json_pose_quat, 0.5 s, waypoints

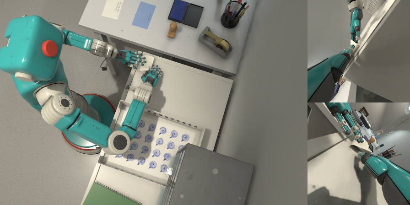R 381 -114 784, 9 14 -99, 75 65 16, 29, tips 32 56 53, 17 92 68, 3 99 70, -11 92 68, -25 81 56. L 349 -10 775, 36 -25 -90, -70 56 -44, 19, tips 37 -69 49, 18 -94 64, 3 -101 68, -12 -96 64, -26 -82 55. Camera 231 -449 1945, 11 20 -97, 90 -44 0
{"right": {"position": [0.381, -0.114, 0.784], "rotation": [0.014, 0.413, 0.907, 0.082], "gripper": 0.029, "thumb": [0.032, 0.056, 0.053], "index": [0.017, 0.092, 0.068], "middle": [0.003, 0.099, 0.070], "ring": [-0.011, 0.092, 0.068], "little": [-0.025, 0.081, 0.056]}, "left": {"position": [0.349, -0.010, 0.775], "rotation": [0.112, -0.427, 0.875, -0.197], "gripper": 0.019, "thumb": [0.037, -0.069, 0.049], "index": [0.018, -0.094, 0.064], "middle": [0.003, -0.101, 0.068], "ring": [-0.012, -0.096, 0.064], "little": [-0.026, -0.082, 0.055]}}

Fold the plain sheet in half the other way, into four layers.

{"right": {"position": [0.380, -0.116, 0.784], "rotation": [0.007, 0.413, 0.908, 0.073], "gripper": 0.027, "index": [0.016, 0.090, 0.069], "middle": [0.003, 0.096, 0.071], "ring": [-0.012, 0.090, 0.069]}, "left": {"position": [0.351, -0.013, 0.772], "rotation": [0.116, -0.426, 0.874, -0.203], "gripper": 0.017, "index": [0.018, -0.092, 0.066], "middle": [0.003, -0.099, 0.069]}}
